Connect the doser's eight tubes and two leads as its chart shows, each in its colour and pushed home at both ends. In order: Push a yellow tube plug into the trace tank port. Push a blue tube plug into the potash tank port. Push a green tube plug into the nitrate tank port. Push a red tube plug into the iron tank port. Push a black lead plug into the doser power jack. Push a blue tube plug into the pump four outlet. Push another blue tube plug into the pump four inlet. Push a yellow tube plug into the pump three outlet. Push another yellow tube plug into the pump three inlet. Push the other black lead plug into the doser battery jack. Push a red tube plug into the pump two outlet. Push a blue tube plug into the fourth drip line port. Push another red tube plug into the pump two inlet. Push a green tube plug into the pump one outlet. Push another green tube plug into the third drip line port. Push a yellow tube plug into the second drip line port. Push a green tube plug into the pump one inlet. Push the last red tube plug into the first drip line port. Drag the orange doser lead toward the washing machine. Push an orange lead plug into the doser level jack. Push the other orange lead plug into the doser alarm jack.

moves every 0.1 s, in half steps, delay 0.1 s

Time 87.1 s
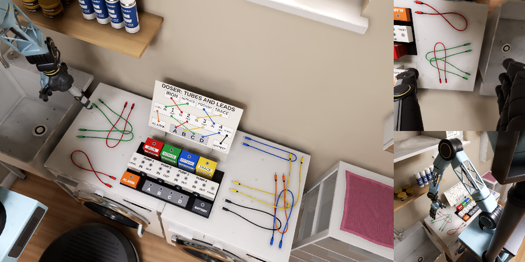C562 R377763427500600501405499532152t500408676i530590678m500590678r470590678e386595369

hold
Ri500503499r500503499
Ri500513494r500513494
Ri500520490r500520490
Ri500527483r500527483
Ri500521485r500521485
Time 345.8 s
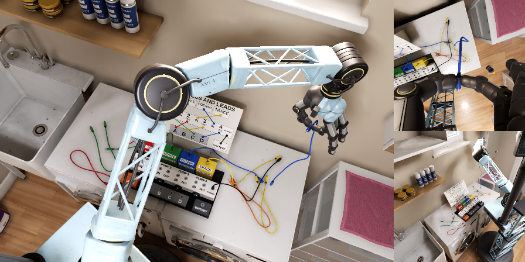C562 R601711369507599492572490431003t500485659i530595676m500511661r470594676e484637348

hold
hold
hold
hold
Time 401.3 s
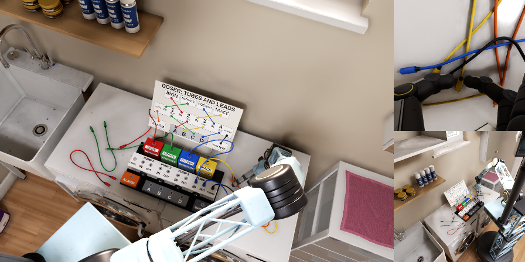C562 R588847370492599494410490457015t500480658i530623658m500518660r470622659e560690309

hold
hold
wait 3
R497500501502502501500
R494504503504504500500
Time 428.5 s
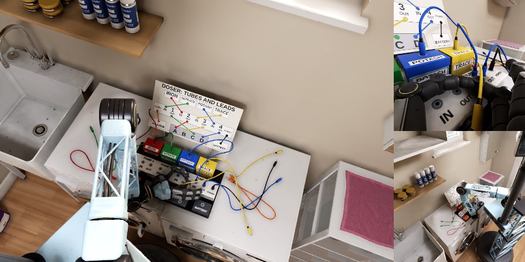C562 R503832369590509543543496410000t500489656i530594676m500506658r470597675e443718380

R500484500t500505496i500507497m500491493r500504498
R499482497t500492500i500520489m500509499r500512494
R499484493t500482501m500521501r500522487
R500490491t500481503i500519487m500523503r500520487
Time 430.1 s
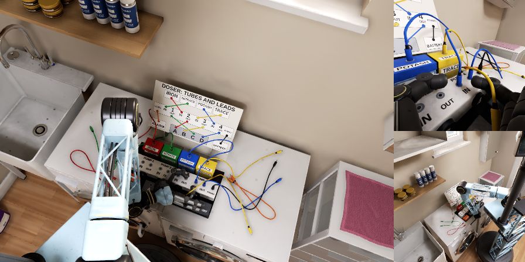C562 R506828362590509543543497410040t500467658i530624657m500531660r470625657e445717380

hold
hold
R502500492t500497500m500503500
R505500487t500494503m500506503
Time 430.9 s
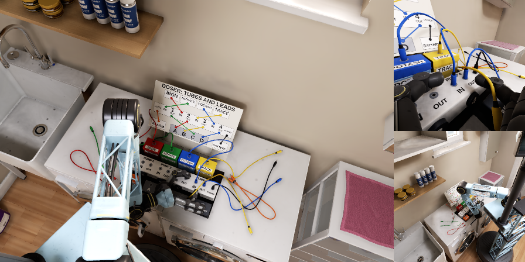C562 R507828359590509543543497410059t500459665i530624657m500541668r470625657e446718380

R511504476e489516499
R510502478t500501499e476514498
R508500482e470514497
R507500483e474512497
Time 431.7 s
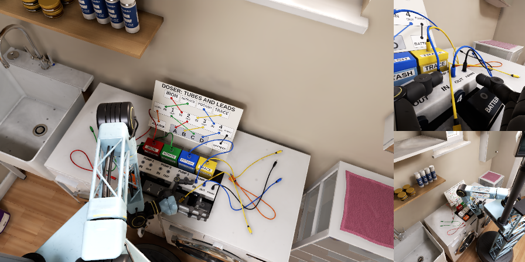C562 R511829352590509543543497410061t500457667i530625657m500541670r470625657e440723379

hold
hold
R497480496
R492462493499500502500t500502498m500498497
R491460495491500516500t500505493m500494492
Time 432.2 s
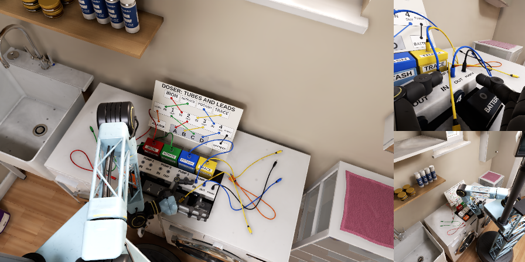C562 R511828351590509543543497410061t500457667i530625657m500541670r470625657e441722379

R491470495482498529500t500508492m500492492
R490480494477498537500t500510494m500491494
R485486494475498541500m500490498
R482490495474498543500t500505499m500490499
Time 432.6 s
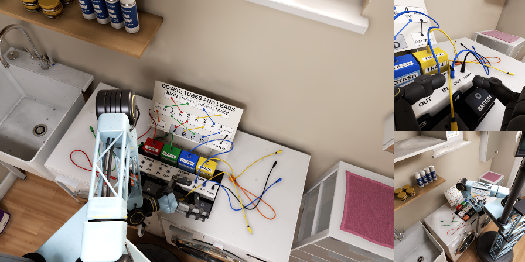C562 R508822350586529542545495411044t500465659i530625657m500533661r470625657e445702379

R482496495473498544500t500503500m500490499
R485504494471498548500t500504501m500494500e576364458
R487508495468496549500t500505501m500495500e585366446
R489512499468496549500t500505500m500497500e594374438
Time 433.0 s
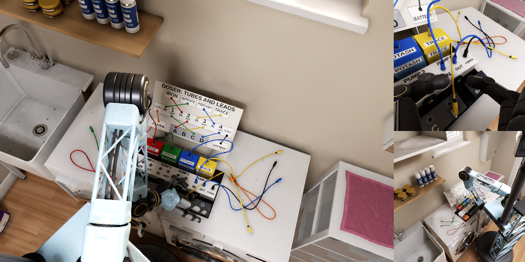C562 R504822349572561535549493413027t500471657i530625657m500521660r470625657e458675373

R495516502468498549500t500504500e595390432
R499518502468498549500t500504500e588406432
R503518504472496546500t500504500e577428440
R504516505474496543500t500500499m500499500e561450452
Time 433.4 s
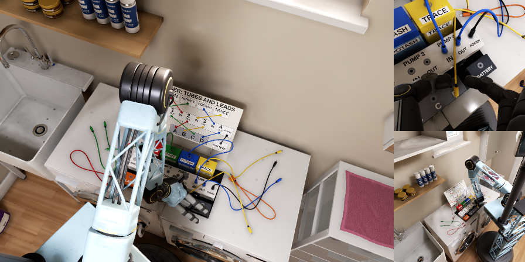C562 R502825348547586520553490416020t500476658i530625657m500519660r470625657e476654361

R504512505479498534500t500501498i500498502m500496498r500498502e544468465
R502508505484498525500t500501500i500500499m500499500r500500501e531482478
R501506503490500515500t500501500i500499500m500499500
Rt500503500i500498501m500497499r500497503
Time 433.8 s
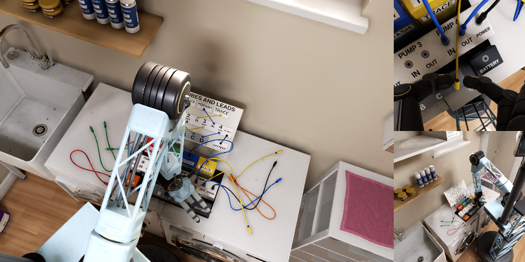C562 R502828349525597506558490419016t500477657i530624658m500516659r470624657e485646354

Rt500500501i500503497m500501500r500500499
Rt500502501i500505496m500502501r500501499
R498502499501498498500t500501500i500505496r500503497
R492514493506496490500i500505496r500505496
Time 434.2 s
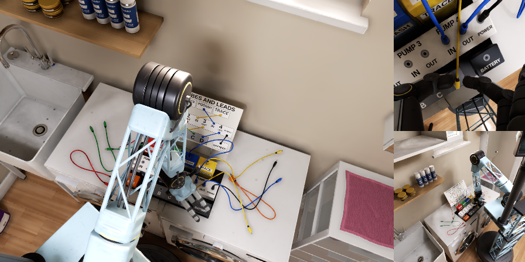C562 R502829349523597504558490419015t500479658i530619662m500516659r470621660e485646354

R484526487512494479500r500504496
R479530484514494476500i500502498r500502498
R480526487514492476500i500502498
R490516490509494484500
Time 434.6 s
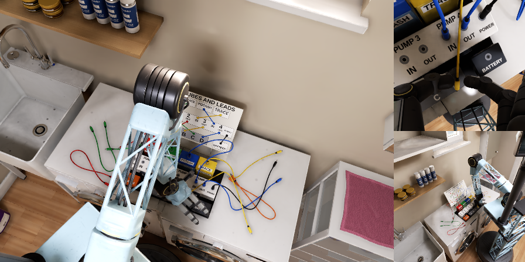C562 R499833347533594511559489420015t500479658i530623659m500518660r470625657e483655360

R496506495i500503497
hold
hold
R500502500501500498500i500504496
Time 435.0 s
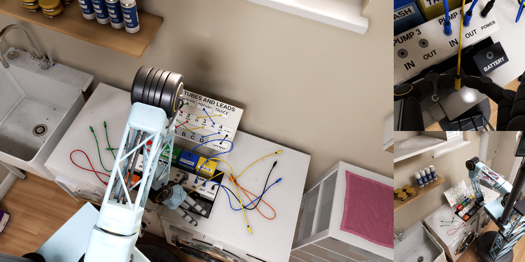C562 R498835346539591516561488421015t500479658i530622659m500518660r470625657e480660364

R498506499503500495500
R497510496506502490500
R496510495505502491500
R497508496503500495500
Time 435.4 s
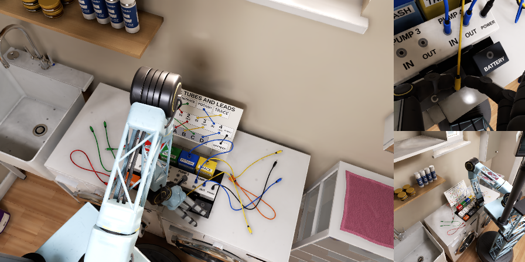C562 R498836345543589518559487421015t500479658i530622659m500518660r470625657e477665367

R500510496
R502510497
hold
R498502499
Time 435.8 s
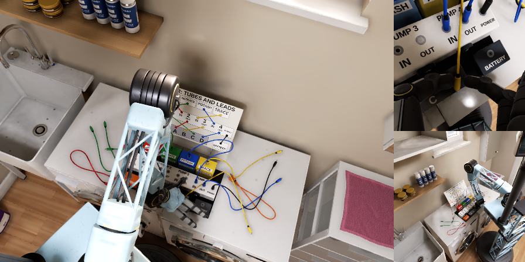C562 R498838345544588519559487421015t500479658i530622659m500518660r470625657e478668368

Ri500503497
Rt500504500m500496500
Rt500505500m500495500
Ri500503497m500495500
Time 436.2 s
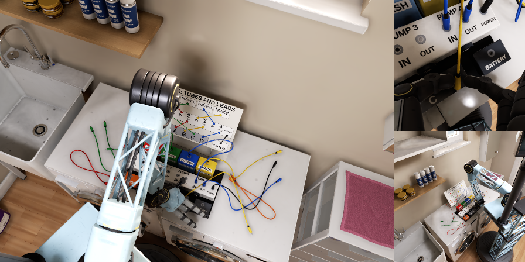C562 R497838345544588519559487421014t500480658i530622660m500517660r470625657e477668368

Rt500504500m500495500
Rt500504500m500495500
Rm500495500
Rt500502498i500503497m500494496r500498501
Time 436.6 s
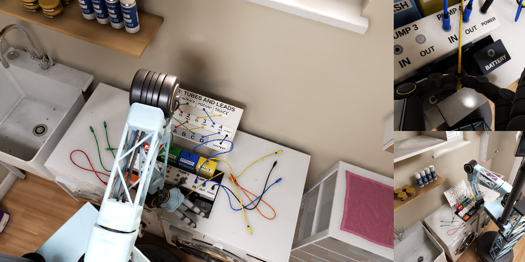C562 R497838345544588519559487421004t500485658i530621661m500512661r470625657e477668368

Rt500507494i500499500m500485489r500494505
Rt500513491i500496503m500477483r500493506
Rt500514490i500494504r500492506
Rt500516489i500495503m500476484r500492506
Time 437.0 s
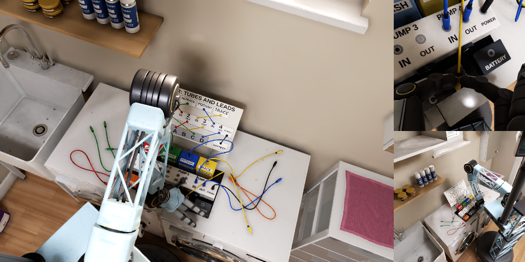C562 R497838345544588519559487421004t500484659i530616665m500511660r470620661e478668368

Rt500517489i500497502m500477485r500492506
R502498501t500513493m500482490r500492505
R500494500t500513493i500502499r500492505
R500494500m500482489r500492505
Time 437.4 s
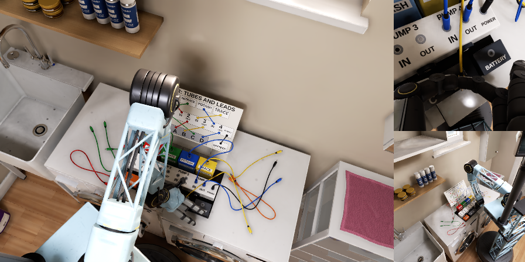C562 R497838345544588519559487421000t500488656i530606672m500505656r470610668e478668368

R500496500t500514492m500481488r500492505
Ri500501499r500492504
R500500500t500513492i500501499m500482489r500495502
R500498500t500505496i500507495m500493495r500507496
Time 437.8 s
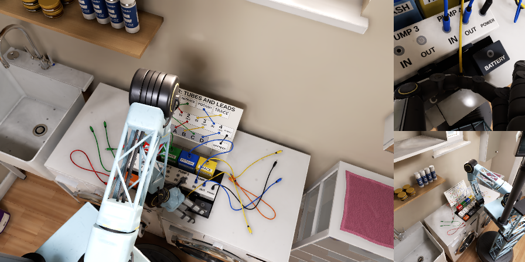C562 R497837345544588519559487421000t500488657i530608671m500505657r470600674e477667367

R501496498t500495500i500514489m500507501r500520488
R502492497t500490501i500515488m500515503r500520487
R505492496i500510492r500516489
Ri500506495r500510492
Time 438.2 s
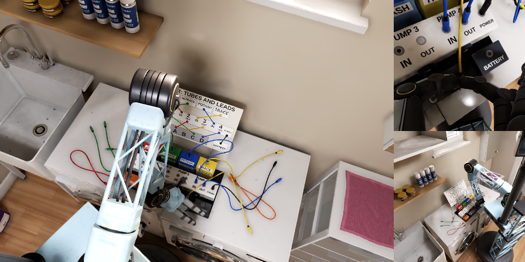C562 R498836345544588519559487421003t500484657i530619662m500511658r470615665e478666367

Rt500498500m500503501
hold
hold
hold
R503504499498490503500t500499500m500501500
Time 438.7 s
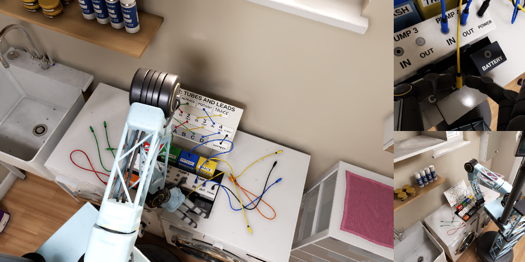C562 R498836344544588519559487421018t500479658i530625657m500519660r470625657e478666367

R507510499496482507500
R506514497496486507500
R504512497
R499510497
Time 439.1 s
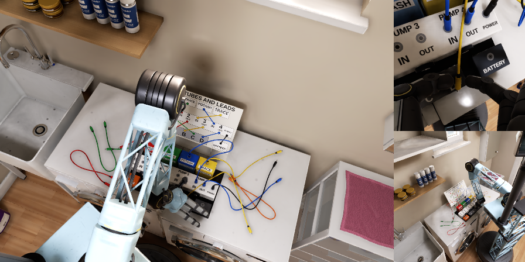C562 R499838344539590520566488426019t500478657i530625657m500520660r470625657e482666366

R499510497
R502510497
R501506498
R498502499
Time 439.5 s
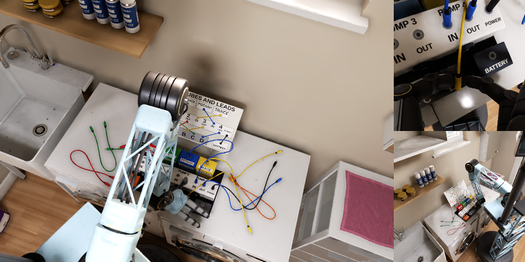C562 R499840344539590520567488426019t500478657i530625657m500520660r470625657e484669367

hold
Rt500504501m500496500
Rt500505501m500495500
Rt500505500m500495500
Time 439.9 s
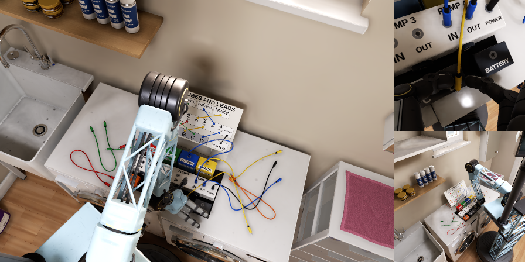C562 R499840344539590520567488426018t500478658i530625657m500520660r470625657e484669367

Rt500504500m500495500
Rt500504500m500495500
Rt500499499m500499499
Rt500504496i500498502m500491494r500498502
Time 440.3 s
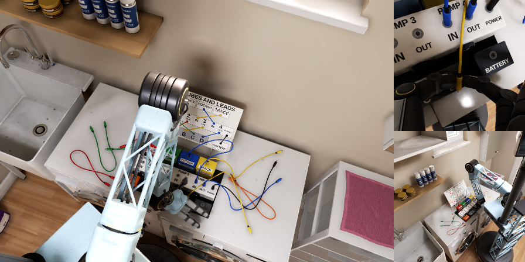C562 R499840344539590520567488426008t500483659i530625657m500514661r470625657e484669367

Rt500509493i500494505m500483489r500495505
Rt500514491i500491508m500478485r500491507
Ri500492507m500480487r500492507
Rt500514493i500492506m500479488r500492506
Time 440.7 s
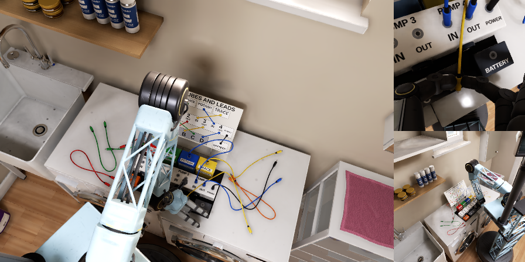C562 R499840344539590520567488426004t500484656i530620661m500511658r470619662e484669367

Ri500492506r500492506
Ri500494504m500479487r500492505
Rm500478486r500492505
hold
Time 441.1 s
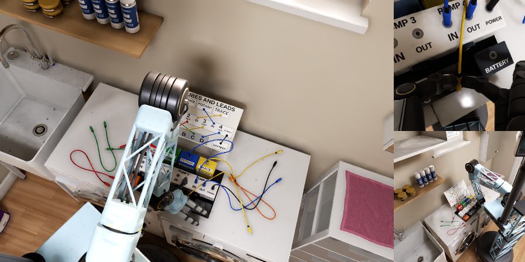C562 R499840344539590520567488426004t500485657i530608670m500512659r470610669e484669367

Rr500493504
hold
R500496500
R500490500i500504497r500497501
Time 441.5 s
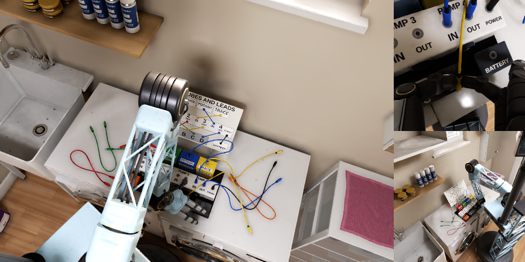C562 R499840344539590520567488426004t500485657i530604673m500512659r470602674e484669367

R500484500
R501480498r500497501
R500476500r500496501
R500480500
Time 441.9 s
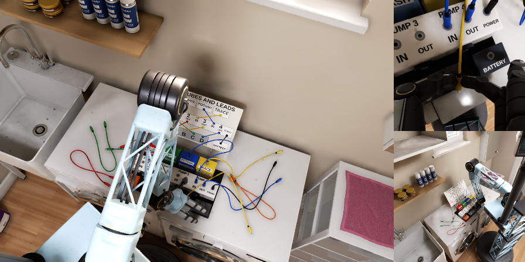C562 R499837344539590520567488426004t500485657i530602674m500512659r470598675e483666365

R500490500
hold
hold
hold
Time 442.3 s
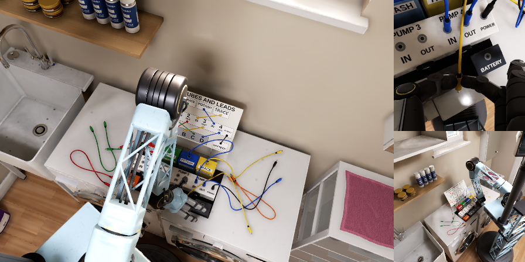C562 R499835344539590520567488426004t500485657i530602674m500512659r470594676e483663364

R500474500
R499446502e475436475
R499426511500502500500e461410462
R498426529501506498500e453408458
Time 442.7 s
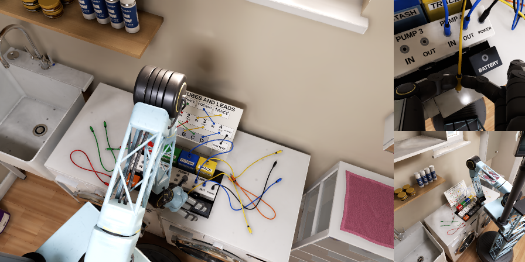C562 R499829344539590520567488426004t500485657i530602674m500512659r470594676e481657362

R497436555506516494500e428424469
R495448575510522485500e401454489
R493456570520522472500e388492513
R496462557528520458500e381530532
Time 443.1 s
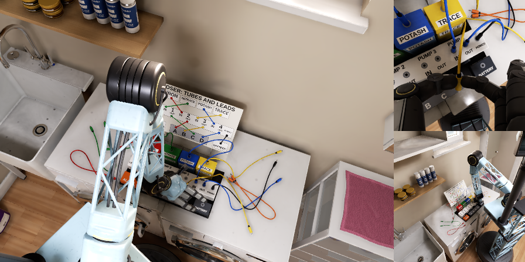C562 R498816354545587520559488420003t500485657i530602674m500512659r470595676e467641355

R500464546532516451500e381554541
R502468542530512450500e384570543
R502492533528508454500e412596552
R503518523523504458500e436622558
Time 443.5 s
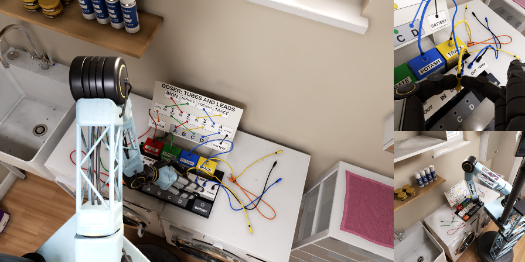C562 R499807364570565529545490411003t500485657i530602674m500512659r470595676e445648362

R505534516522500460500e438638557
R502538508520500463500e435644546
R499542502519498465500
R500544500518498467500
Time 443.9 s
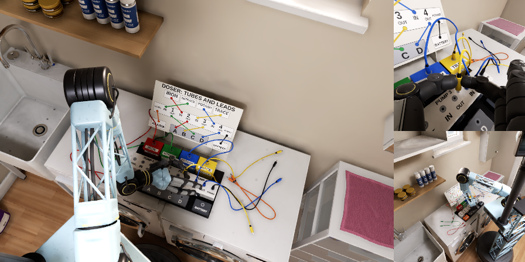C562 R500812369585539535541493409003t500485657i530602674m500512659r470595676e432673372

R503546499519500470500
R504546500519500470500
R504546500514498476500
R506546501
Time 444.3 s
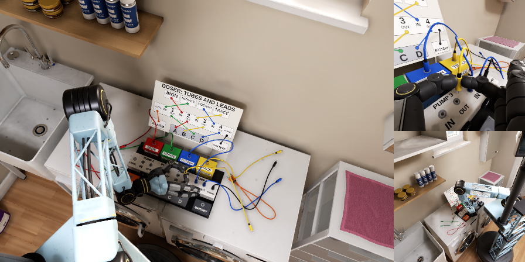C562 R501822369591512539540496408003t500485657i530602674m500512659r470595676e421707376

R506534501
hold
R500502500
hold
